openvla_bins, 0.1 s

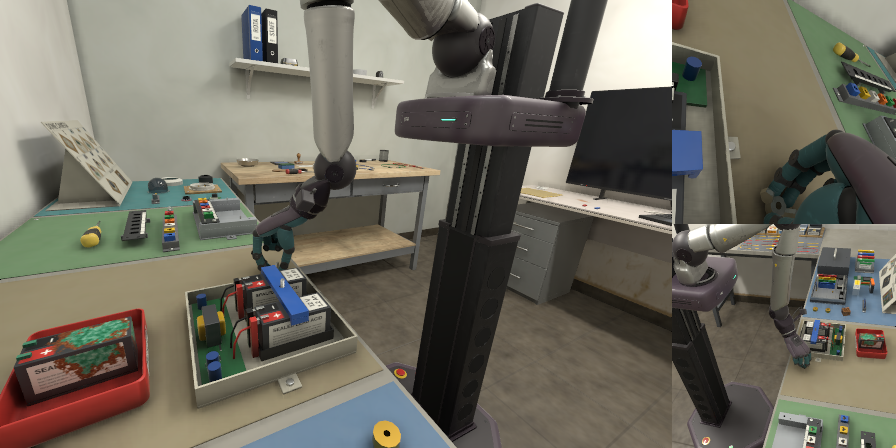R -125 90 609, -4 95 32, -98 -10 15, 11, tips 15 33 125, 24 60 125, 6 59 125, -9 40 66, -21 39 60. Base. Camera 298, 4 -95 -31

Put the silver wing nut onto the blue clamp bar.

128 128 128 128 128 128 0 128 132 127 128 131 127 128 125 127 128 128 128 128 128 128 128 128 128
